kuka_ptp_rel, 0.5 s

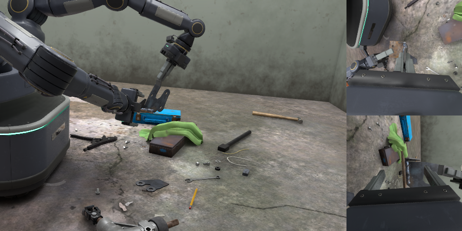R joints 35 98 47 94 -55 -2 33, 495 103 244, 31 87 -37, 12 36 93, 99. L joints -11 79 -53 37 37 103 -70, 569 195 357, -48 -19 -86, 70 51 -51, 3. Torso joints 10. Camera 612 -1168 612, 1 96 -28, 100 2 9

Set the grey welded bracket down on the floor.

R: PTP_REL {A1 -0.26, A2 -0.20, A3 -0.27, A4 0.15, A5 0.26, A6 -0.33, A7 0.16}
R: GRIP(20.0)
L: GRIP(0.0)
